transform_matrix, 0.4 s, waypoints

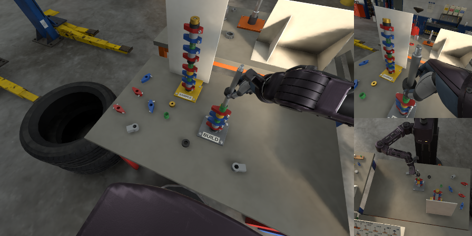R 465 1 985, 0 50 -87, 100 2 1, 17, tips 13 19 104, 13 58 105, 6 38 53, -9 36 47, -18 35 42. Base. Head 24 59. Camera 113 26 1335, 47 22 -85, 41 -91 0
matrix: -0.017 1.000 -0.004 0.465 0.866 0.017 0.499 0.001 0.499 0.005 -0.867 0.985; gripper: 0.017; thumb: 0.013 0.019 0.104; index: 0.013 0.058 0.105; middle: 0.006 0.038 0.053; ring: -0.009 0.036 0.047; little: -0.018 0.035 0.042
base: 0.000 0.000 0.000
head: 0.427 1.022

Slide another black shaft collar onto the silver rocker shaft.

matrix: -0.017 1.000 -0.003 0.465 0.866 0.016 0.499 0.002 0.499 0.006 -0.867 0.928; gripper: 0.002; thumb: 0.016 0.040 0.098; index: 0.015 0.039 0.099; ring: -0.009 0.036 0.046; little: -0.018 0.035 0.043
